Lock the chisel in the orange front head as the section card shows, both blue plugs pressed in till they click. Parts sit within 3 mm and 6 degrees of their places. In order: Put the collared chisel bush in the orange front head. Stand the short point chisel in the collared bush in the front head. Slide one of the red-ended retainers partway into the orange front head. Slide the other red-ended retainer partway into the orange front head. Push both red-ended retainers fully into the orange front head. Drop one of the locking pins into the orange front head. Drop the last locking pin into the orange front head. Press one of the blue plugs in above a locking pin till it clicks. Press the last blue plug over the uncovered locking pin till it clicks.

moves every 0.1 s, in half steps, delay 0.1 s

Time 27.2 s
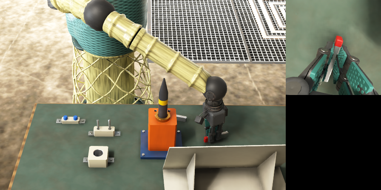C538 R565789558509600504462500592011e458688605

R469476516500430500500
R465478519502422500500
R463482521502416500500
R463486521500416500500
R463486519500416500500e467496488
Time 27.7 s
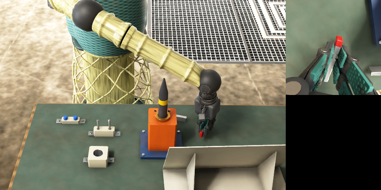C538 R556784563505600509411500546011e447688601

R463486521502416502500
R463488521500416502500
R463490521500416500500
R463488519502416500500
R463488519502416502500
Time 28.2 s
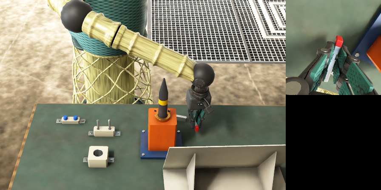C538 R547782568498600509403500477011e439687598

R463492519500416502500
R465492521500416502500
R463492519500416502500
R465490519502416500500
R463492517502416500500
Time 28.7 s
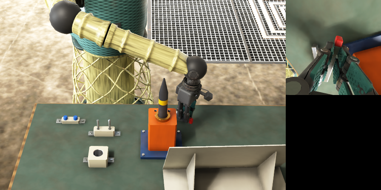C538 R537779573491599505448499414011e430687596

R463494517500416502500
R465494517500416502500
R465492517500416502500
R465494517502416502500
R465494517502416500500
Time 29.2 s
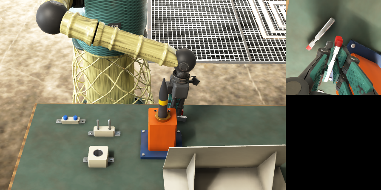C538 R527778578490599497525499403011e419686594

R465494517500416500500
R464494515500416502500
R464494513500418502500
R466494513502420502500
R469494510502426502500
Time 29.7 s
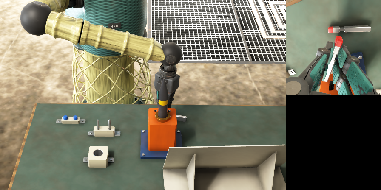C538 R518777582494599491586500449011e405687593

R474494505500438500500
R481496498500456500500
R488496492500472500500
R495498495
R500498498500496500500
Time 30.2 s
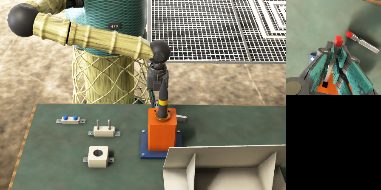C538 R511776583499599490600500498011e395689593

R500498500
hold
hold
R503498495
R504496491
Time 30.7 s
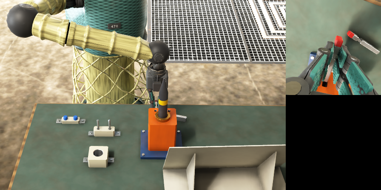C538 R511776582500599490600500499011e395689593

R504496487
R501498485
R501498485
R501498485498500500500
R500498480
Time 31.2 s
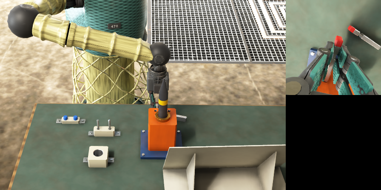C538 R512775579499599490600501499011e396689593

R500500469
R500498469
R501500471500500500513
R500500482
hold
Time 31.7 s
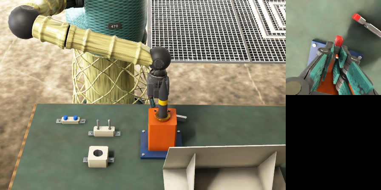C538 R512776571499599490600501499018e396690592

hold
hold
hold
R501486506
R500470510
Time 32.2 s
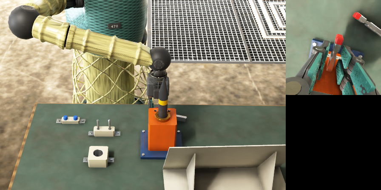C538 R512775571499599490600501499024e396690592

R503462516500496500500
R506464521500490500500
R516476531498474500500
R527488544496454501536
R537500554496438499500
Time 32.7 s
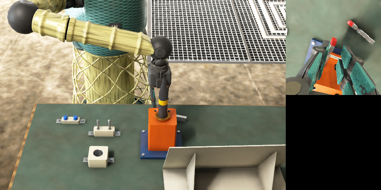C538 R514767577501599488599501513024e396686594

R540508559495428497500
R539518554495424495500e511528492
R535526544495422495500e504538489
R526534528495422495500e496544489
R514538511497426494500
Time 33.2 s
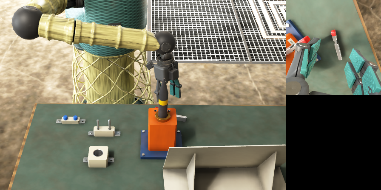C538 R524771591512599488568500574060e399691592

R500538498499438496500
R490532490499452496500
R490526490499468496500
R493522495500484498500
R498512498500494500500
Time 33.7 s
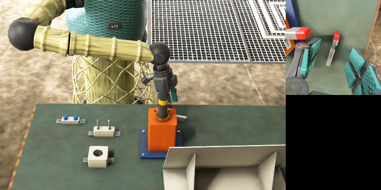C538 R523781590520598494527500596060e394702590

R500504500
hold
hold
R502512502500500500466
R505524503
R503538504
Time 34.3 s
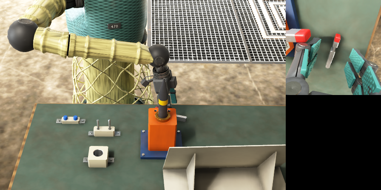C538 R523783590520598495526500596044e395703590

R502544500498502500500
R500540500
R500528500
R500516502
hold
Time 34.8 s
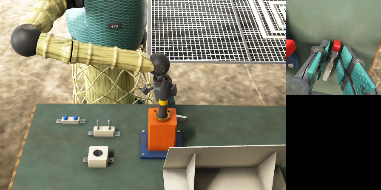C538 R524792590520598494527501596026e396707589

R500500500
R500498500500500500474
hold
hold
hold
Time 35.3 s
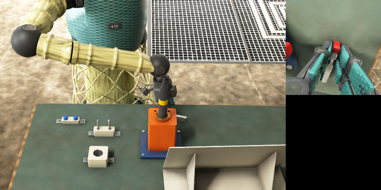C538 R524793590520598494527501596011e396707589

R500500500
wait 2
R500488500500502500500e498500500
R500476502500508500500
R501470506500526500500
R502468508500546500500
R499470504500562500500
